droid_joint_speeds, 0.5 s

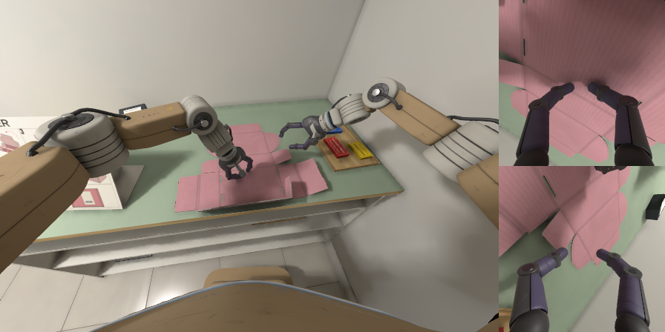R joints 75 29 -65 58 -64 6 49, 573 -165 93, 30 60 -74, 33 66 67, 45, tips 0 -30 146, 0 31 147. L joints 82 3 -91 66 -65 -9 91, 476 9 22, 18 -29 -94, -49 80 -34, 20, tips 0 17 144, 0 -20 146. Torso joints 465. Base. Head -2 51. Camera 98 -3 529, 63 -2 -78, -3 -100 0

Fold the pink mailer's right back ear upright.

[0.16, -0.46, -1.09, -1.19, 0.34, 1.35, -0.58, 0.64, 0.000, -0.002, 0.000, 0.000, 0.000, 0.000, 0.00, 0.00, 0.00, 0.01, 0.00, 0.00, 0.00, 0.61, 0.000, 0.002, -0.003, 0.000, 0.000, 0.000, 0.000, 0.000, 0.000, 0.000, 0.00, 0.00]
